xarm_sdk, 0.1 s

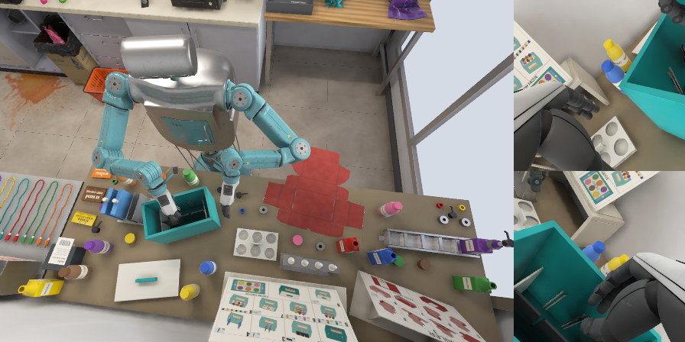R 483 7 227, 3 -1 -100, 88 48 2, 16, tips 15 31 124, 21 62 125, 4 62 125. L 420 220 236, 0 0 -100, -100 0 0, 96, tips 15 12 123, 21 -106 124, 4 -106 125. Base. Camera 661 376 1205, -38 -5 -93, -12 99 -1
right.set_servo_cartesian([483.0, 6.6, 226.8, 179.0, 1.4, 118.9])
right.set_gripper_position(146)
right.move_thumb(14.7, 31.0, 123.9)
right.move_index(20.8, 62.4, 125.1)
right.move_middle(4.2, 62.4, 125.2)
left.set_servo_cartesian([419.7, 220.2, 236.0, -180.0, 0.0, -90.0])
left.set_gripper_position(850)
left.move_thumb(15.2, 12.0, 123.1)
left.move_index(21.2, -105.7, 124.2)
left.move_middle(4.1, -106.2, 125.3)
base.move(0.0, 0.0, 0.0)

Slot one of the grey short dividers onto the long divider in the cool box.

right.set_servo_cartesian([483.1, -9.3, 265.6, 179.5, 1.4, 125.7])
right.set_gripper_position(148)
right.move_thumb(14.7, 30.5, 123.9)
right.move_index(20.8, 62.3, 125.0)
left.set_servo_cartesian([419.7, 220.1, 235.9, -180.0, 0.0, -90.0])
